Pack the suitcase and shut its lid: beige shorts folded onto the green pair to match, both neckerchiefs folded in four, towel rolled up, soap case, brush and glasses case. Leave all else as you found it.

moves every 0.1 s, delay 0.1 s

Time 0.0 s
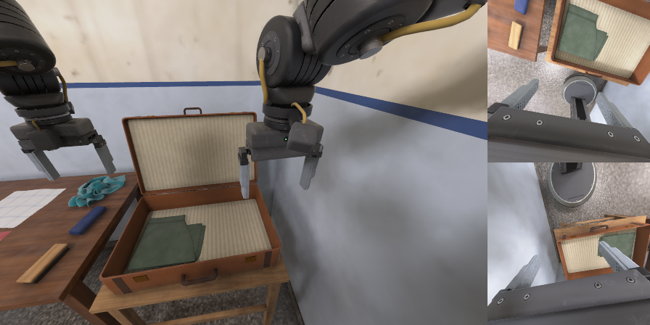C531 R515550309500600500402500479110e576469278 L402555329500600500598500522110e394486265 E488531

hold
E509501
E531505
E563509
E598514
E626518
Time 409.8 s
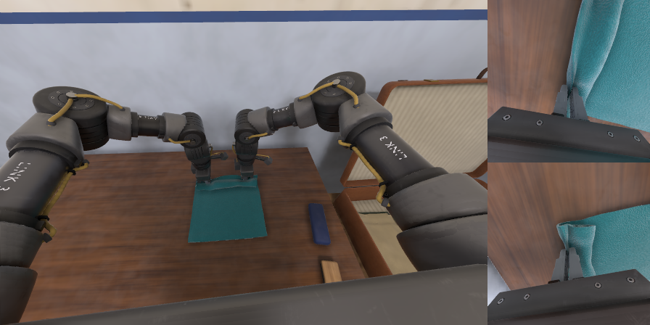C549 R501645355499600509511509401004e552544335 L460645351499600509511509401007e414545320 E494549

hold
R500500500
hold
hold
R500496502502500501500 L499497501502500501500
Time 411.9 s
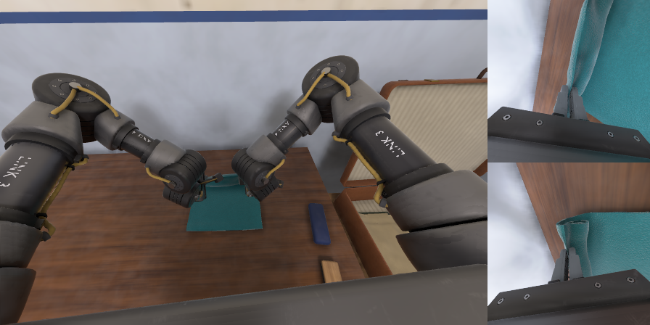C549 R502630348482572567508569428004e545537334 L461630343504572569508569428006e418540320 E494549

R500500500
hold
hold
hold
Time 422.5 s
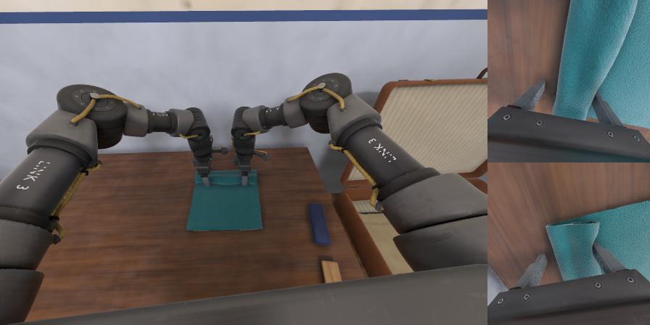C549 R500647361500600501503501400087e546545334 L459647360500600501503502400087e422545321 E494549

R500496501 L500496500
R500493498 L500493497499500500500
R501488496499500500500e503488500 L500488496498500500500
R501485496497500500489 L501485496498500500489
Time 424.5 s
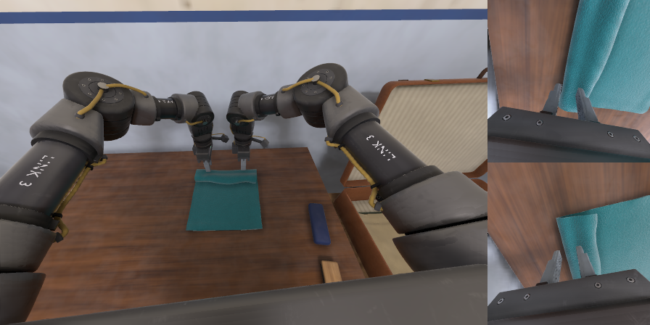C549 R498637366500600495504495400026e541540333 L460638364500600495504495400026e429540322 E494549

R499513504 L500513504
R500514501 L500513501
R500511500 L501510501
R500506500 L501506500
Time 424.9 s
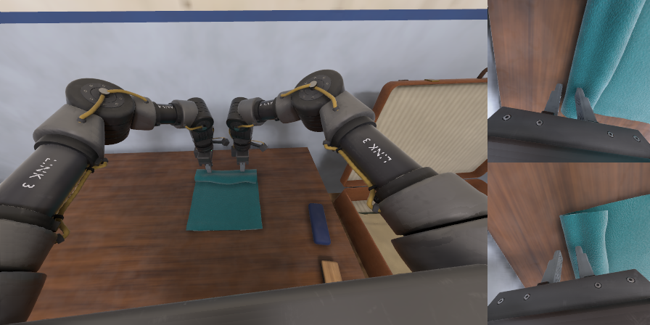C549 R498642367500600500504500400027e541543333 L460642366500600500504500400026e427543322 E494549

hold
hold
hold
R501500498 L500500498
R501499496 L500499496
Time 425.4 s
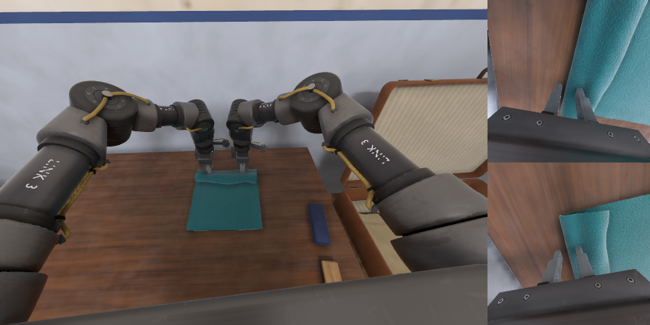C549 R497643367500600500504500400027e541544333 L460643366500600500504500400026e428544322 E494549

R501499493 L500499493
R500499490 L501499490
R501500489 L501500489
R501499489 L501500489
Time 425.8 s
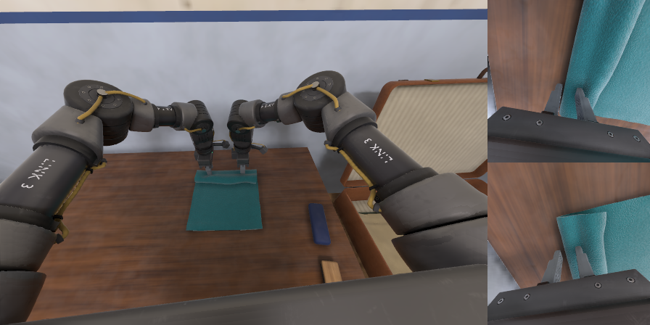C549 R498643365500600500504500400027e542543334 L461643363500600500504500400026e426543322 E494549

R501499489 L501500490
R501499489 L501499489
R501500489e503494500 L501499489
R501500489e503494500 L501500489
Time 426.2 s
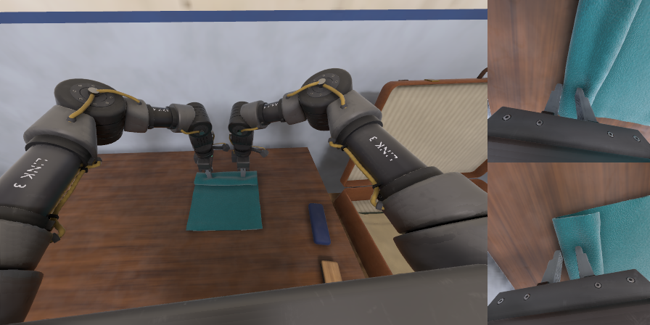C549 R498643360500600500504500400027e545542334 L461643359500600500504500400026e423543321 E494549

R501500489e505498501 L501500489
R501500489e505500501 L501500489
R501500490 L501500490
R501500490 L501500490
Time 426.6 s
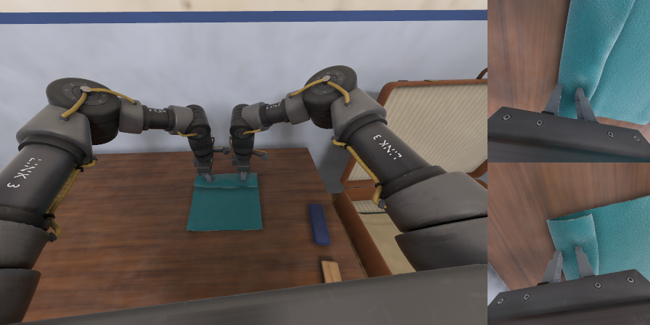C549 R499643356500600500504500400027e547541334 L461643355500600500504500400026e421542321 E494549

R501499491 L500499491
R501500493 L500500493
hold
hold
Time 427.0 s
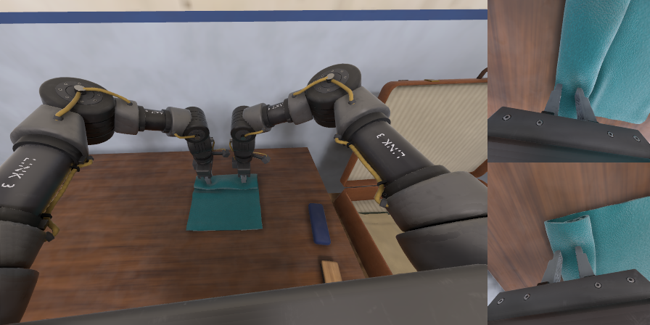C549 R499643353500600500504500400026e548541335 L462643351500600500504500400026e419542321 E494549

hold
R500499497 L501499497
R501498495 L501498495
R501498492 L501497492
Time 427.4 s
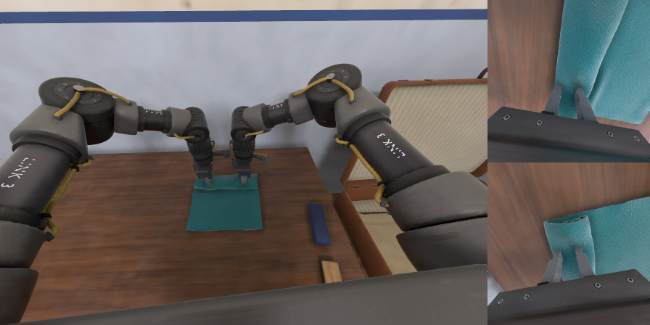C549 R499643352500600500504500400027e548541334 L462643350500600500504500400026e419542320 E494549

R501498490500500500497 L501498491
R501498489 L501499490e496494499
R501498490 L500499490
R501499489 L500499489500499500497
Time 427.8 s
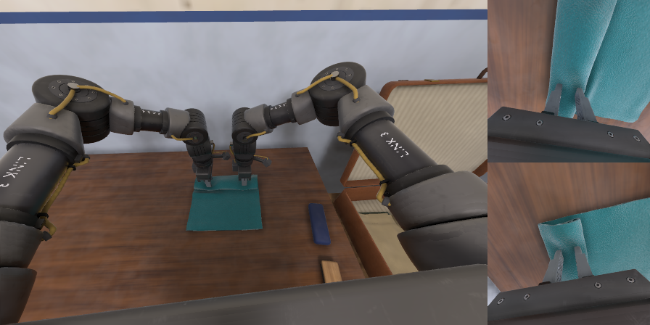C549 R500642348500600500504500400024e550540335 L462642347500600500504500400026e417541320 E494549

R501500489 L501499488
R500500489 L501500489
R501500489 L501500489
R501500489 L501500489
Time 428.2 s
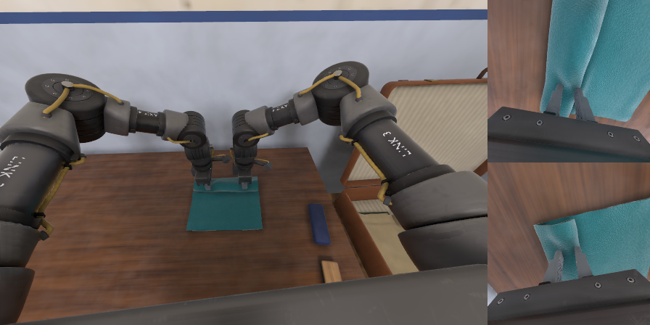C549 R500642344500600500504500400024e551540335 L462642342500600501505501400023e416540320 E494549

R501500489 L501499489
R501500489 L501500489
R501500489 L501500489499500500503
R501499489 L502500488
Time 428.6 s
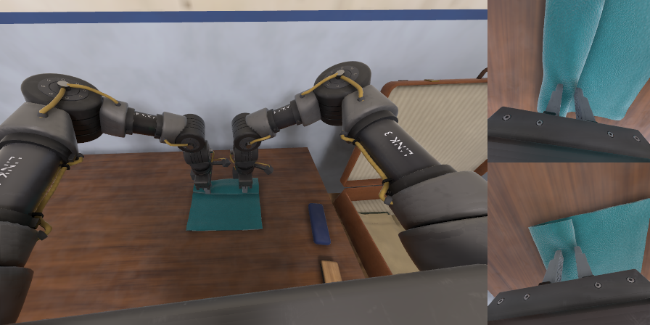C549 R500642339500600500504500400024e552540335 L463642338500600500504500400023e415540320 E494549

R501499489e501497500 L502500488
R502500488e501497500 L501500489
R502500489e501498500 L501500489
R501500491499500500500e501499500 L501500491
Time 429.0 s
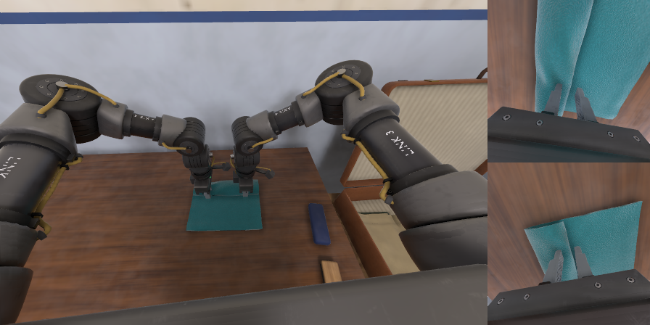C549 R501642335500600500504500400024e552539335 L463642333500600500505500400026e414540319 E494549

R500500494 L501500493
R500500496
hold
hold
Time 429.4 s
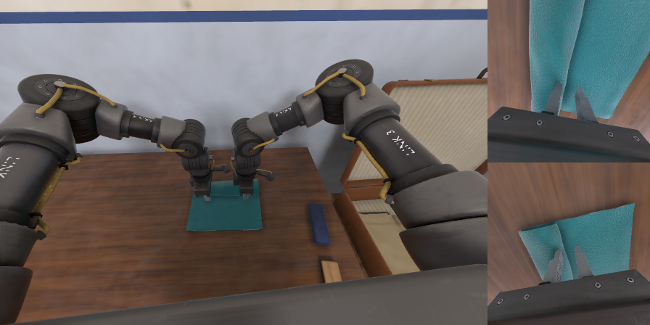C549 R501642333500600500504500400024e552539335 L464642331500600500505500400026e414540319 E494549

hold
R500494501500499500500 L500494500
R500489502 L500489500500499500500
R500486505500498500500 L500486501500498500500
R500488508500498500500 L500488504500498500500
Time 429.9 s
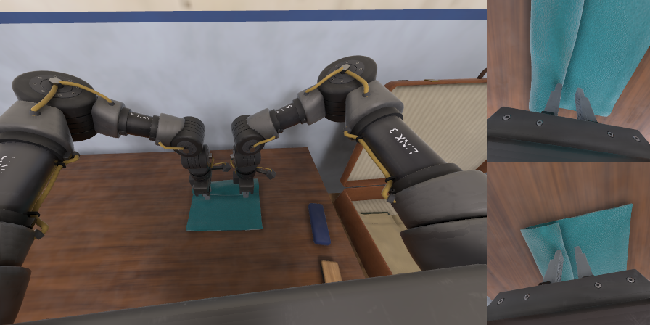C549 R501639333500600500505500400024e553537335 L464639331500600500505500400026e413538319 E494549

R498491516500498500500 L499491512500498500500
R498495521 L498495519
R497498526500499500500 L498497524500499500500
R497499527500499500500 L497498527500499500500e507497501
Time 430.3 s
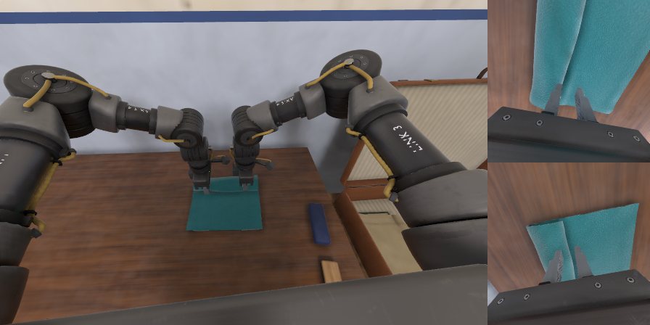C549 R501636340500600499508499400024e553534334 L463636337500600500508500400026e413536319 E494549

R497499525 L498499525
R498501522501499500500 L498501523501499500500
R499509517 L498509517
R499517512 L498517512
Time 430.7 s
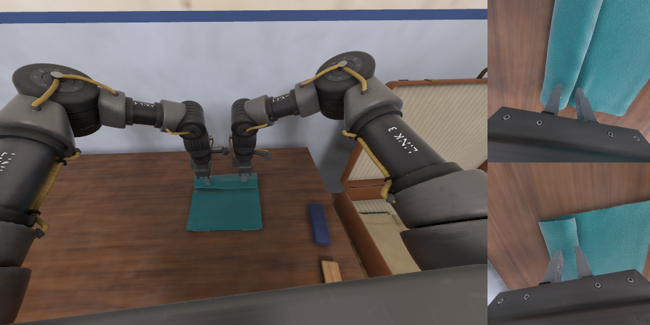C549 R499636350500600500509500400024e551535334 L462636347500600500509500400026e416536319 E494549

R500518506 L499519506
R500514501 L500514501
R500507497 L501507497
R500502494e501497500 L501502494500500500497
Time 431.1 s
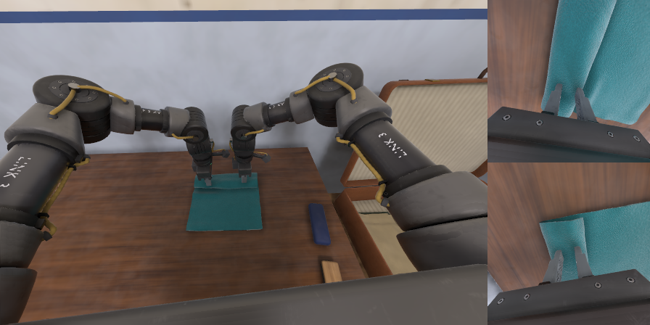C549 R499642352500600500509500400024e549540334 L462642348500600500509500400026e418541320 E494549

R501499491 L501499491500500500509
R501498488 L501499488
R501499487 L501499487
R502499487500501500500 L501499488500501500500
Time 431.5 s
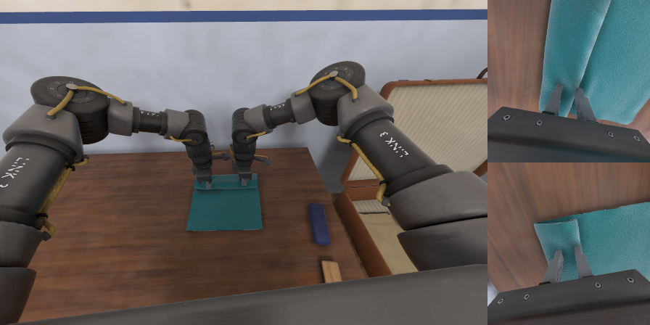C549 R500642348500600500509500400023e549539335 L462643345500600500509500400025e417541320 E494549

R502499487 L501499488
R501499487 L501499487
R501499487 L501499487
R501499486 L501499487500501500500
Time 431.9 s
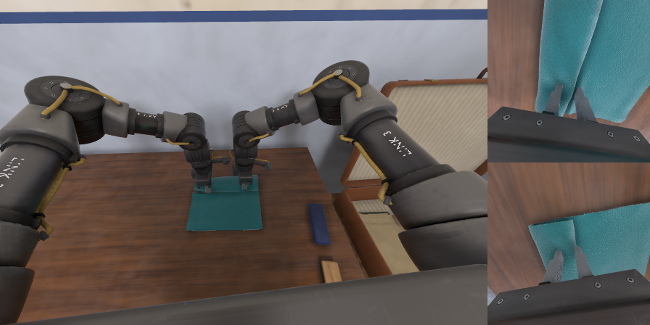C549 R500642343500600500508500400024e551539335 L463642340500600500508500400025e415541320 E494549

R501499487500501500500 L501500488e501497500
R501500487 L501500488
R502500486 L501500487
R502500486499501500500 L502500486499501500500
